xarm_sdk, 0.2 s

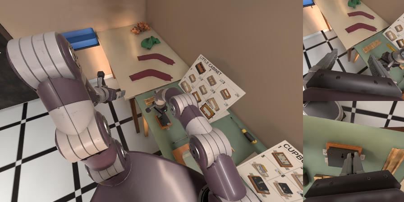R 480 127 52, 0 -1 -100, 46 89 -1, 8. L 397 367 311, 75 7 -66, 5 -100 -5, 94. Base. Camera 12 27 861, 56 19 -81, 32 -95 0
right.set_servo_cartesian([479.7, 126.9, 52.1, -179.6, 0.2, 152.7])
right.set_gripper_position(71)
left.set_servo_cartesian([396.7, 366.6, 310.7, -175.4, -48.7, -0.7])
left.set_gripper_position(850)
base.move(0.0, 0.0, 0.0)

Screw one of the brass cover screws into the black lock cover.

right.set_servo_cartesian([480.0, 126.5, 53.0, -180.0, 0.4, 124.7])
right.set_gripper_position(45)
left.set_servo_cartesian([396.4, 366.3, 310.8, -175.3, -48.8, -0.8])
